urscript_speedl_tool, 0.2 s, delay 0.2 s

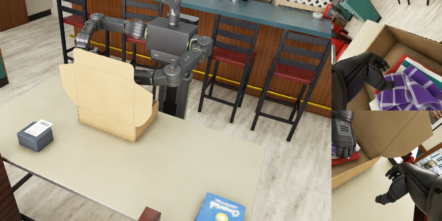R -414 843 1488, 1 100 0, -17 0 -99, 59, tips 13 4 105, 17 75 105, 3 75 106, -10 75 103, -23 76 91. L -223 949 1393, 19 97 -14, 79 -23 -56, 37, tips 13 -15 104, 18 -63 105, 3 -64 105, -10 -64 102, -23 -66 92. Base. Camera 1031, 5 58 82, 100 -9 0

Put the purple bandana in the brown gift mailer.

speedl(in_tool([0.000, 0.000, 0.000, 0.00, 0.00, 0.00]), a=5) # right
rq_move(70) # right
set_thumb([0.000, 0.000, 0.000]) # right
set_index([0.000, 0.000, 0.000]) # right
set_middle([0.000, 0.000, 0.000]) # right
set_ring([0.000, 0.000, 0.000]) # right
set_little([0.000, 0.000, 0.000]) # right
speedl(in_tool([-0.049, 0.111, 0.021, -0.08, 0.06, -0.25]), a=5) # left
rq_move(138) # left
set_thumb([0.000, 0.000, 0.000]) # left
set_index([0.000, 0.000, 0.000]) # left
set_middle([0.000, 0.000, 0.000]) # left
set_ring([0.000, 0.000, 0.000]) # left
set_little([0.000, 0.000, 0.000]) # left
set_base([0.000, 0.000, 0.00])
